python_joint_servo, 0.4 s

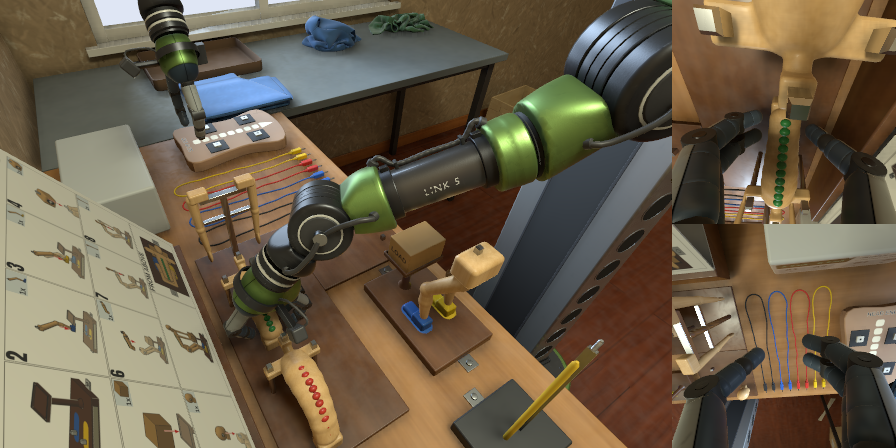R joints 14 36 53 38 -104 72, 648 -298 204, -1 0 -100, 14 -99 0, 41, tips 0 -30 145, 12 28 146, -12 28 146. L joints -17 23 45 -16 -29 -140, 624 47 37, 2 -19 -98, 99 14 -1, 46, tips 0 32 145, 12 -31 146, -12 -32 146. Torso joints 816. Base. Camera 669 382 558, -30 -66 -69, -92 40 2
right.servo_j([0.250, 0.632, 0.933, 0.659, -1.818, 1.262])
right.gripper.move(0.041)
right.move_thumb(0.000, -0.030, 0.145)
right.move_index(0.012, 0.028, 0.146)
right.move_middle(-0.012, 0.028, 0.146)
left.servo_j([-0.293, 0.408, 0.783, -0.286, -0.502, -2.438])
left.gripper.move(0.046)
left.move_thumb(0.000, 0.032, 0.145)
left.move_index(0.012, -0.031, 0.146)
left.move_middle(-0.012, -0.032, 0.146)
torso.move(0.816)
base.move(0.000, 0.000, 0.000)

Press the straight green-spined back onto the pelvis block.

right.servo_j([0.250, 0.632, 0.932, 0.659, -1.817, 1.262])
left.servo_j([-0.292, 0.416, 0.758, -0.295, -0.486, -2.428])
left.gripper.move(0.028)
left.move_thumb(0.000, 0.023, 0.145)
left.move_index(0.012, -0.024, 0.146)
left.move_middle(-0.012, -0.024, 0.146)
